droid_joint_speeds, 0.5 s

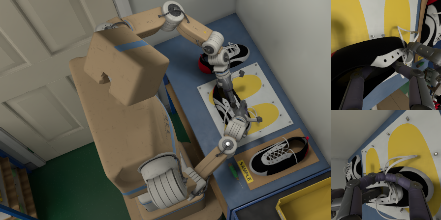R joints 10 -9 -21 77 -18 -45 152, 451 25 63, 50 52 -69, -19 -71 -67, 0, tips 0 -7 130, 0 5 131. L joints 66 22 -103 70 -37 8 -136, 411 84 52, 1 -54 -84, -3 -84 54, 20, tips 0 19 146, 0 -18 146. Torso joints 620. Base. Camera 51 -580 1660, 5 43 -90, 92 -37 -12

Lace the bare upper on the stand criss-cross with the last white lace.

[0.00, 0.00, 0.00, 0.00, 0.00, 0.00, 0.00, 1.00, 0.000, 0.000, 0.000, 0.000, 0.000, 0.000, -0.17, -0.03, 0.00, -0.20, 0.31, 0.23, -0.29, 0.84, 0.000, 0.000, 0.000, 0.000, 0.000, 0.000, 0.000, 0.000, 0.000, 0.000]
